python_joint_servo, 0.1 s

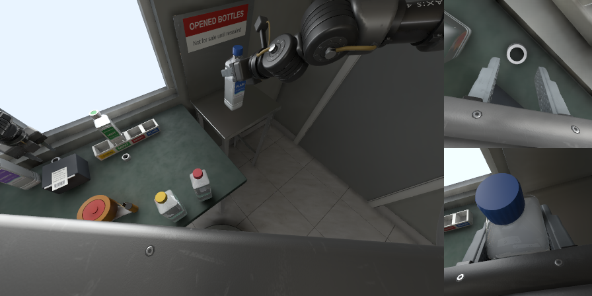R joints 113 23 -104 114 -39 -31 -42, 610 1 1158, 69 53 -50, 61 -80 -1, 53. L joints 102 76 -127 62 -62 4 -32, 411 775 880, 8 19 -98, 93 -36 0, 46. Torso joints 742. Base. Camera 122 5 1426, 56 4 -83, 6 -100 0
right.servo_j([1.971, 0.409, -1.816, 1.992, -0.687, -0.535, -0.732])
right.gripper.move(0.053)
left.servo_j([1.777, 1.321, -2.216, 1.084, -1.080, 0.071, -0.550])
left.gripper.move(0.046)
torso.move(0.742)
base.move(0.000, 0.000, 0.000)

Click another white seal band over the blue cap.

right.servo_j([1.975, 0.409, -1.815, 1.995, -0.690, -0.535, -0.728])
right.gripper.move(0.044)
left.servo_j([1.763, 1.318, -2.216, 1.081, -1.066, 0.074, -0.547])
